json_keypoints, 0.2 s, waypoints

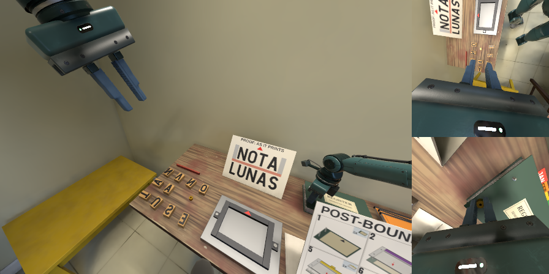R 465 -464 52, 0 1 -100, 57 -82 -1, 16. L 379 133 513, 16 -33 -93, -75 57 -33, 24. Base. Camera 119 -1 592, 84 -2 -54, -2 -100 0
{"right": {"points": [464.9, -464.9, 172.1, 455.2, -449.1, 52.2, 475.5, -478.6, 52.0]}, "left": {"points": [359.5, 172.4, 624.7, 362.4, 145.6, 505.7, 395.3, 120.8, 520.1]}, "base": [0.0, 0.0, 0.000]}

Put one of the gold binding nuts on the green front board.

{"right": {"points": [465.1, -465.9, 171.1, 450.0, -443.9, 51.4, 478.9, -485.8, 50.8]}, "left": {"points": [359.5, 172.1, 624.8, 362.4, 145.3, 505.8, 395.3, 120.5, 520.2]}, "base": [0.0, -0.1, 0.000]}
